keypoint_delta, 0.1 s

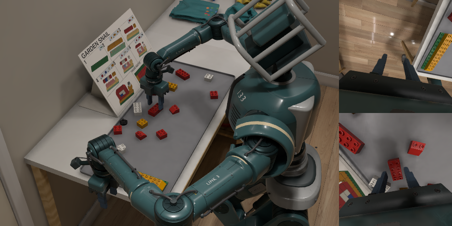R -64 1145 1386, 1 100 0, 81 -1 -58, 46. L -188 1047 829, 0 100 -1, 42 1 91, 46. Base. Camera 1188, 0 65 76, 100 1 0

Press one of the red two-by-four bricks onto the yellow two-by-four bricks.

R501517500499499500498499499 L500500500 B500500500
